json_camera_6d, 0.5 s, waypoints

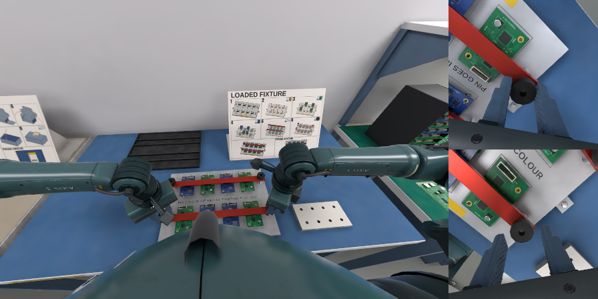R 151 169 465, 0 70 72, 46 -64 62, 40. L -185 199 456, 1 70 71, -82 41 -39, 28. Base. Camera 538, 0 -70 -72
{"right": {"position": [0.151, 0.169, 0.465], "rotation": [-0.890, -0.328, 0.317, 0.456, -0.639, 0.620], "gripper": 0.040}, "left": {"position": [-0.185, 0.199, 0.456], "rotation": [0.565, 0.587, -0.580, -0.825, 0.408, -0.392], "gripper": 0.028}, "base": [0.000, 0.000, 0.000]}

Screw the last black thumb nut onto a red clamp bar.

{"right": {"position": [0.151, 0.169, 0.465], "rotation": [-0.890, -0.328, 0.317, 0.456, -0.639, 0.620], "gripper": 0.040}, "left": {"position": [-0.185, 0.203, 0.460], "rotation": [0.565, 0.587, -0.580, -0.825, 0.407, -0.391], "gripper": 0.000}, "base": [0.000, 0.000, 0.000]}
